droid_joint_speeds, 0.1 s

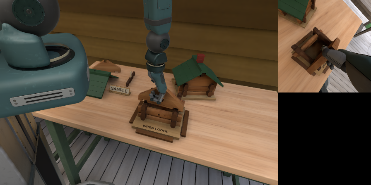R joints -10 41 133 7 50, 364 86 968, -46 39 -80, 60 -52 -61, 0, tips 59 88 73, 22 58 86, 5 58 90. Torso joints 834. Base. Camera 132 -428 1375, 30 76 -57, 93 -35 2

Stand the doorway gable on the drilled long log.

[0.05, 0.00, -0.01, 0.01, -0.05, 1.00, 0.000, 0.000, 0.000, 0.000, 0.000, 0.000, 0.000, 0.000, 0.000, 0.000, 0.000, 0.000, 0.00]
